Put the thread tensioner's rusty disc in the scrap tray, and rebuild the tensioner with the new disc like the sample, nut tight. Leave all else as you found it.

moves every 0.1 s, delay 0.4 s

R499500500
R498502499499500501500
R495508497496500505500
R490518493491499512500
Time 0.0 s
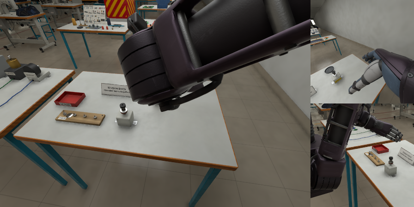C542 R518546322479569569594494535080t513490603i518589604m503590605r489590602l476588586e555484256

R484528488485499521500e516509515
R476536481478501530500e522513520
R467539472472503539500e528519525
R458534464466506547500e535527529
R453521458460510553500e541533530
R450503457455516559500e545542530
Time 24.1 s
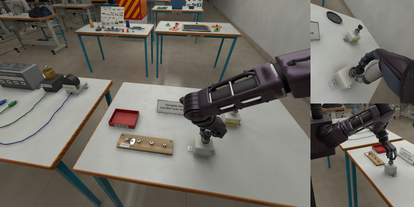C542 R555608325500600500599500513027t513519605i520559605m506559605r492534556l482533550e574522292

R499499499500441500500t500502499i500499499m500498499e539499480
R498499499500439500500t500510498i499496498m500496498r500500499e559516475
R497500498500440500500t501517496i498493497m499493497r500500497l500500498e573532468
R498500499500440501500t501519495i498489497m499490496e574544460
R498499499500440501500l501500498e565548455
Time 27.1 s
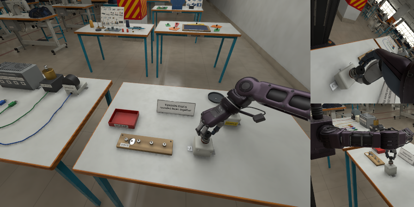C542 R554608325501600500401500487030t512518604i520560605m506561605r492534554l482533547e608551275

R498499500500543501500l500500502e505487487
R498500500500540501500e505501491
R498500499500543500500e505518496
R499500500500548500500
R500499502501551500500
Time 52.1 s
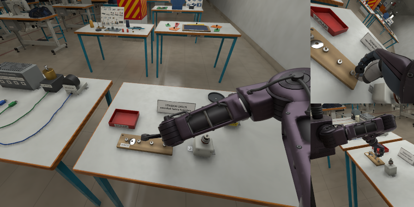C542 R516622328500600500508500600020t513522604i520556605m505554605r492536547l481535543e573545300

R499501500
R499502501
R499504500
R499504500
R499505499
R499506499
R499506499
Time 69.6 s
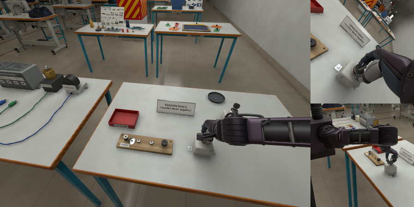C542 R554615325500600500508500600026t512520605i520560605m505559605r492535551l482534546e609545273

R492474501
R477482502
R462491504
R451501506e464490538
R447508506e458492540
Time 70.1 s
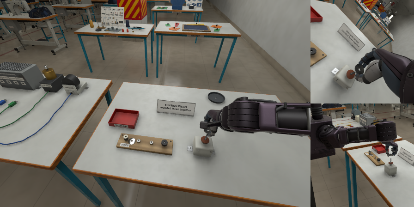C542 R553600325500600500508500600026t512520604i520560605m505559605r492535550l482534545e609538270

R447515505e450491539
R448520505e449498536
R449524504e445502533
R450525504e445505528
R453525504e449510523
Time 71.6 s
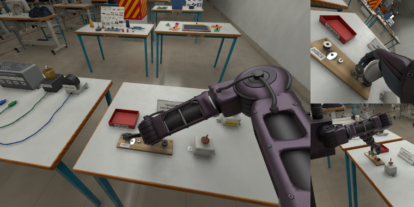C542 R502624331500600500508500600026t512520604i520560605m505559605r492535550l482534545e559545304

R500500499t502507500m500497499
R500501499
R499503498
R499504499
R499505499
R499505499
R499505499
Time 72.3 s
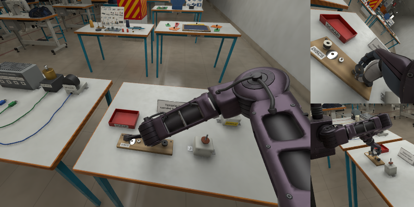C542 R502625331500600500508500600026t513520605i520560605m505559605r492535550l482534545e559546304

R500505499
R500505499
R499505500
R499504500t500507498
hold
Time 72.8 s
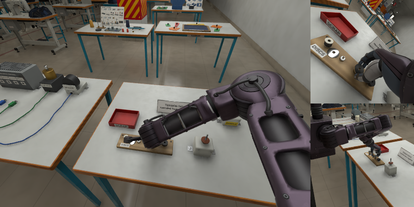C542 R502627330500600500508500600026t513520605i520560605m505559605r492535550l482534545e559548304

R499501499
R499500499
hold
hold
Rt500503500i500498500m500499500
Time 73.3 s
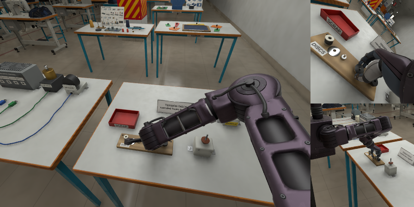C542 R502630330500600500508500600026t513520605i520560605m505559605r492535550l482534545e558550305

Rt500500501i500499500m500499500
Rt500498500i500502500m500502500
Rt500496500i500505500m500504500
Rt500494499i500506500m500506500r500500501l500500501
Rt500495499i500503500m500504500r500500502l500499502
hold
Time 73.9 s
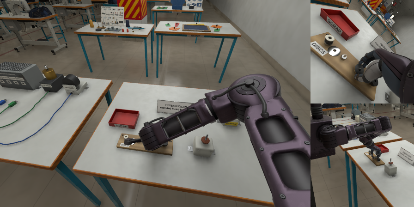C542 R502630330500600500508500600028t513519605i520561605m505559605r492535550l482534545e558550305

Rt500499500l500499502
R499493499r500500502e500491499
R499481499t500501500l500500501e501483498
R500471499l500500502e504476496
R501467499r499500502
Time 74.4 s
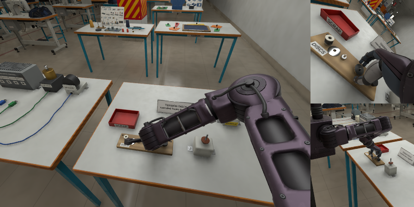C542 R502630330500600500508500600039t512513604i520565605m505565605r492535552l482533547e558550305

R508469498t500499500m500501500
R518470498
R531473496r500499501
R542475495e542479480
R549476494e548480474
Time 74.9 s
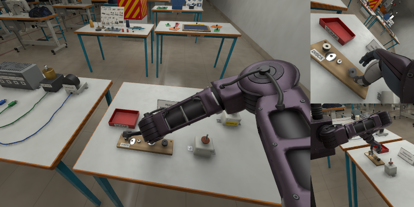C542 R504617330500600500508500600038t513514604i520565605m505565605r491535555l482532550e561539303

R551476494e550482469
R551478493e549488465
R552482494e548493462
R552488494e547502460
R552495494e548515459
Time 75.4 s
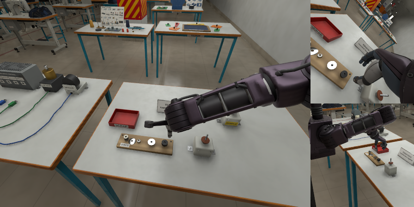C542 R524604328499600500508500600039t512513604i520565605m505565605r491534556l482532550e582530292

R544504494e538521466
R530512496e526522478
R515519498e514523491
R505523500e507522500
R500524500
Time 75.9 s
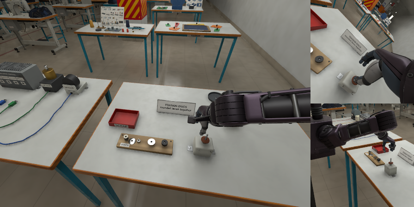C542 R550599326499600500508500600039t512513604i520565605m505565605r491534556l482532550e605533273

R499525500
R499524499
R499521499
R499514499
R499507500
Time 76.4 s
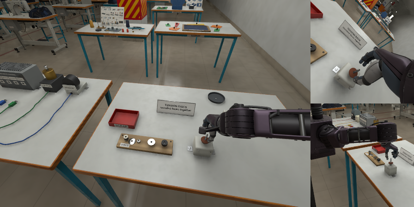C542 R554611325500600500508500600039t512513604i520565605m505565605r491534556l482532550e609543272

hold
hold
Rt500505500i500495500m500495500
hold
Rt500505500i500495500m500495500
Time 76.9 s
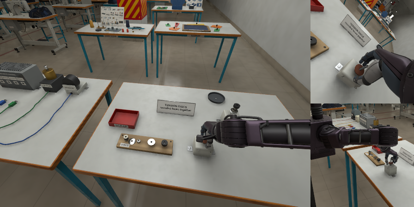C542 R554617325500600500508500600039t512513604i520565605m505565605r491534556l482532550e609546274

Rt500504500i500495500m500495500
Rt500504500i500495500m500495500
Rt500499500i500499500m500495500
Rt500503499i499498499m500499499
Rt501506499i499497499m500498499r500500498l501501498
Rt501507499
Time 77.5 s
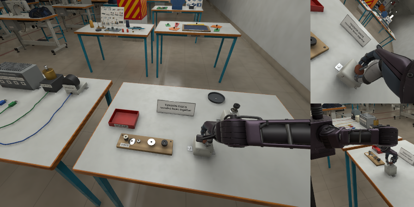C542 R554617325500600500508500600028t513518605i520559606m505559605r491534556l482532550e609546274

Rr500500497
Rt500506499i500496499m500497499l500500498
Rr500500498
Rr500500498l500500498
R499498499
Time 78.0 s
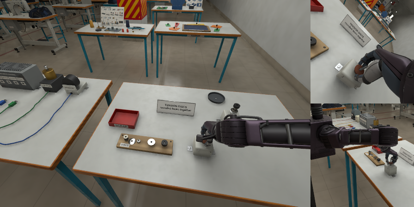C542 R554617325500600500508500600027t513519604i520559605m505558605r491534554l482533548e609546274

R499488499
R499477499r500501499l500501499
R499470499e502483492
R498469499e500482493
R497469500e500482493
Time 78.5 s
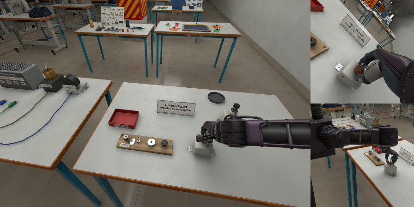C542 R554617325500600500508500600026t513519604i521558605m505558605r492534551l482533546e609546273

R494471502e499484496
R481478508504497500500e491488508
R466488514508493500500e483493521
R454496519510491501500e475498530
R449498522511490501500e471501533
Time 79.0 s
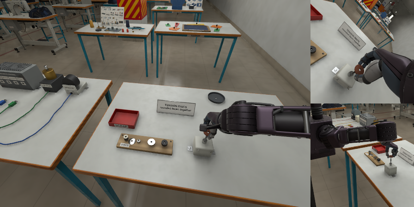C542 R554602325500600500508500600026t513519604i521558605m505558605r492535550l482534545e609537270

R446499523512489501500e468505534
R446499522512489502500e466508532
R446500522512490502500e465510530
R446501522512490502500e463513528
R446502523512489502500e463514525
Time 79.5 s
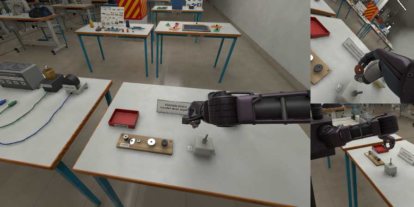C542 R535597334498599514495486599026t513519604i521558605m505558605r492535550l482534545e596536284

R447504523512489502500e464516522
R447507523508489501500e461515520
R447509523503490500500e457514518
R447511524499490499500e455511515
R447514524498490498500e453510512
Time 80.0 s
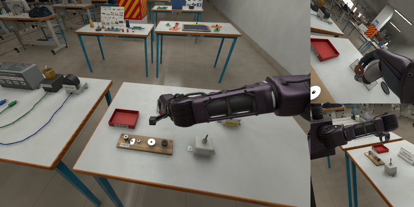C542 R511598345492595531480468593026t513519604i521558605m505558605r492535550l482534545e581540296

R449516524497490498500e451510509
R450518524496490498500e449514506
R454525522494490497500e451526503
R460533519494491497500
R475536513493495497500e465541497
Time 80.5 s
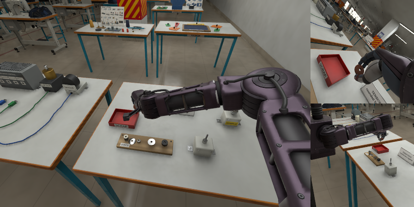C542 R481604358486594532462465586026t513519604i521558605m505558605r492535550l482534545e554547305

R487535507494498496500e476542495
R497524502496500497500
hold
R501501500500500500500
hold
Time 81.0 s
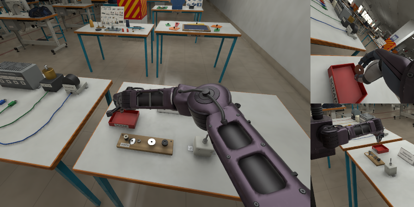C542 R463619367488597519449477583026t513519604i521558605m505558605r492535550l482534545e534563304

hold
R500499499
hold
hold
hold
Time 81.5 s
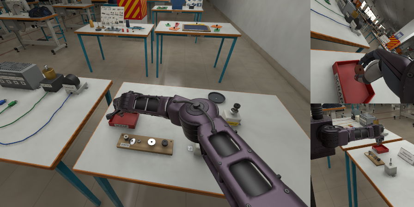C542 R462623367490598517448480583026t513519604i521558605m505558605r492535550l482534545e533566304

hold
R500500499
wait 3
R507506499496500497500
R513513499492500495500e501510498
R512517499493500496500e500517498
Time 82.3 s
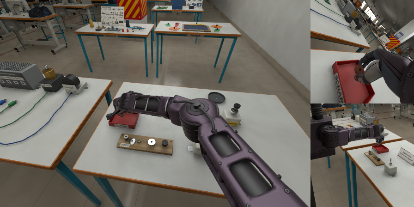C542 R462623367490598517449480583026t513519604i521558605m505558605r492535550l482534545e533566304

R507517499e501519497
R502516499e499518496
R500513498t500504499i499498500m500498499r500500499e498514497
R500508498t500501500i500499500m500499500r500500499e498507499
R500503499t500499500i500501500m500501500r500500501e500503499
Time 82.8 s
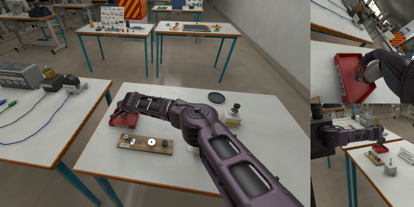C542 R467629367494599509448489585026t513519604i521558605m505558605r492535550l482534545e533571303

Rt500497500i500503500m500504500r500500501
Rt500495500i500505500m500505500
Rt500496500
Rt500496500
hold
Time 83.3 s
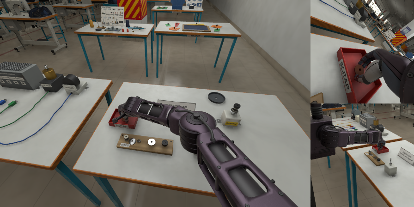C542 R467633367494599509448489585029t513518604i521560605m505560605r492535550l482534545e533575302

Rt500497500
hold
Rt500497500
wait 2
R499490499
R499479499e507495502
R500473499t500501501m500501500r500500501l500500501
R500476499t500502500r500499502l501498502
R500485499i499501500r500499504l500499503
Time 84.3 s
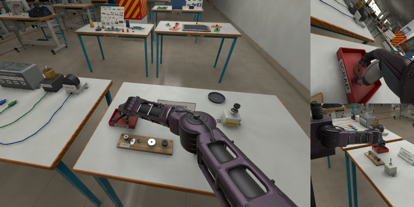C542 R467633367494599509448489585038t513513604i521564605m505563605r492535551l482534545e533574302

R499493499l500499503
hold
Rr500500501
Rr500500501l501500501
Ri500501500
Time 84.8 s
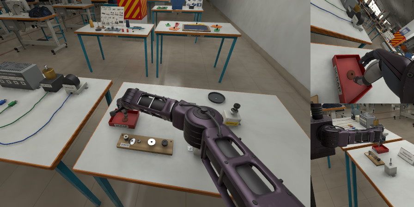C542 R467623367494599509448489585038t513514604i520564605m505564605r492534553l482533547e536571304

Rt500494501i499507501m500492496
Rt500486501i496516501m499481483
Rt500479500i495521499m500475468
Rt500481498i494517497m500481465
Rm501491475
hold
Rm500500495
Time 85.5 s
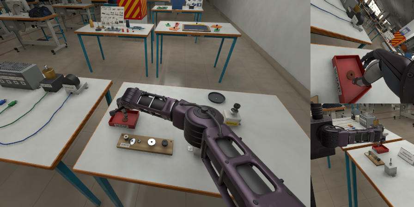C542 R467623367494599509448489585045t513505605i518576607m504550595r492534555l482533550e536571304

hold
hold
hold
R501485497
R502472494500501500500t500506501i500495501
R505468487502505501500t501511498i500489494
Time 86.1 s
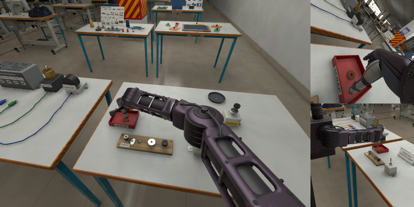C542 R467623367494599509448489585059t513489603i513587605m505537562r492534555l482533550e535571304

R508476478505510502500t500515493i500488491
R511485470507514503500t500513488i500492488
R513493466507516503500t500511489i501492490
R514499464504516502500t500501499i500499499e518504499
R513504465500516501500t499502500i500496499m500500497r500500498l500500498e508497500
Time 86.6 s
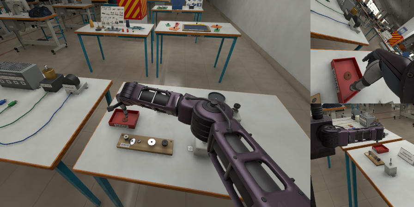C542 R469612362494599513454486588042t513501602i513574602m505537562r492534555l482533550e543566305

R512508467494515499500t500500499i500501499m501500500r500501500l500500501e501488501
R511511468489515498500t500503498i500497498m500500499r500500499l500500499e496480502
R510513471487514498500m500500498r500500498l500501499e492479502
R510516473487514497500t500501498i500498498m500500501r500500501l500500501e491480502
R508518480490510498500t500500499i500501500r500500501l500500501e490486501
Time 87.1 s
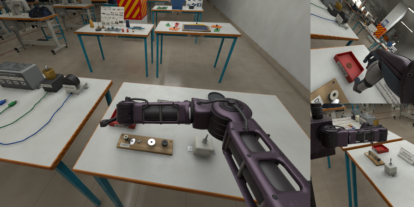C542 R476612346495598518480481596030t513509594i513568594m505537561r492534554l482533549e550565305

R505521486493506498500t500501498i500500499r500500502e492492501
R502522492497503499500t499500500i501497499e492497500
R500522496t500501499i500499499
R500513498
R500505499
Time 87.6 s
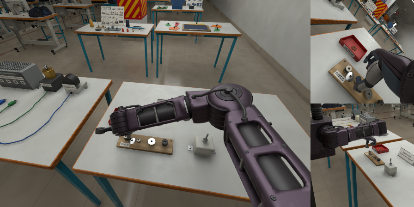C542 R480619334499600502498498600028t513511592i513567592m505537562r492534555l482533550e547557306

hold
hold
hold
hold
hold
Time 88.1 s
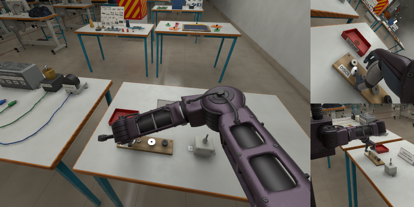C542 R481626333500600500500500600026t513512591i513566591m505537562r492534556l482533550e545558306

hold
R499510500
R498519502
R498522501e500523498
R499515500e502520498
R500508499
R500503499
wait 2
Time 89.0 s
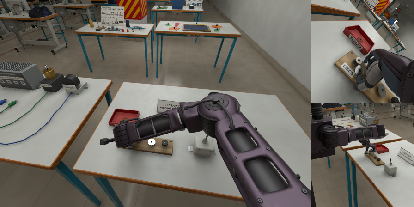C542 R480634333500600500500500600026t513512591i513566591m505537562r492534556l482533550e544566305

hold
hold
hold
R499501500
hold
R500501499
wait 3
